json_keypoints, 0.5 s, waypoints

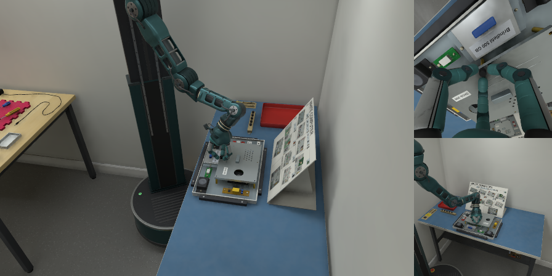R 424 209 70, 0 1 -100, 6 100 1, 18, tips 0 -18 152, 15 9 151, -15 9 151. Base. Camera 1478 -144 1043, -76 21 -62, 30 95 -5
{"arm": {"points": [423.9, 208.1, 189.6, 422.5, 190.0, 69.4, 424.8, 228.2, 69.7], "thumb": [0.0, -17.8, 151.6], "index": [15.0, 8.7, 151.3], "middle": [-14.9, 8.6, 151.2]}, "base": [0.0, 0.0, 0.000]}

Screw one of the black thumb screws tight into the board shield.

{"arm": {"points": [423.4, 208.8, 189.8, 442.3, 199.2, 69.6, 402.9, 218.7, 69.9], "thumb": [0.0, -19.4, 152.2], "index": [17.0, 9.9, 152.3], "middle": [-17.2, 10.2, 152.6]}, "base": [0.1, 0.0, 0.000]}
